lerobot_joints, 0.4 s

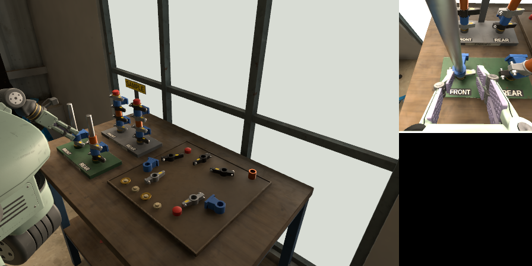R joints -97 80 62 99 83 81 20, 679 357 935, 61 -21 -76, -33 -94 -1, 47. Torso joints 581. Base. Camera 0 -486 1443, 82 32 -47, 37 -93 2
{"j1.pos": -97.2, "j2.pos": 80.3, "j3.pos": 62.5, "j4.pos": 98.6, "j5.pos": 82.5, "j6.pos": 80.5, "j7.pos": 19.7, "grip.pos": 39, "t1.pos": 581.1, "forward.pos": 0.0, "left.pos": 0.0, "turn_left.pos": 0.0}

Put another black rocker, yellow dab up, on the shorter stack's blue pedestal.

{"j1.pos": -106.8, "j2.pos": 79.8, "j3.pos": 57.9, "j4.pos": 116.5, "j5.pos": 75.3, "j6.pos": 85.1, "j7.pos": 12.8, "grip.pos": 36, "t1.pos": 581.1, "forward.pos": 0.2, "left.pos": 0.1, "turn_left.pos": 0.0}
